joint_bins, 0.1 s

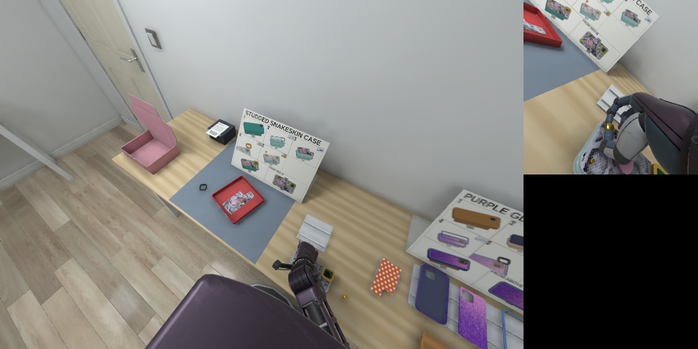R joints -3 15 -53 98 -27 -57 60, 334 21 42, 7 6 -100, 99 11 7, 2, tips 15 28 90, 21 48 92, 6 37 58, -8 34 52, -18 33 47. Torso joints 859. Base. Camera 111 39 771, 49 34 -80, 56 -83 0

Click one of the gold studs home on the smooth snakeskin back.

128 128 128 128 128 128 128 0 128 127 128 128 129 128 128 128 127 128 128 128 128 128 128 128 128 128 128
